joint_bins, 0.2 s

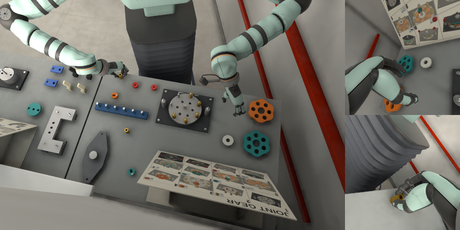R joints 40 80 -59 128 121 -63 -50, 284 -212 26, 0 0 -100, -34 94 0, 9, tips 13 28 104, 20 50 105, 5 50 106. L joints 84 58 -82 107 83 -101 134, 539 203 120, 0 0 -100, -87 -50 0, 51, tips 13 -7 105, 20 -71 106, 5 -71 105. Torso joints 270. Base. Camera 851 -31 924, -36 2 -93, 14 99 -3

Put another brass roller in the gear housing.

132 129 129 131 128 129 137 0 128 128 128 128 127 127 128 128 128 128 128 128 128 128 128 128 160 128 128 128 128 128 128 128 128 128 128 128 128 128
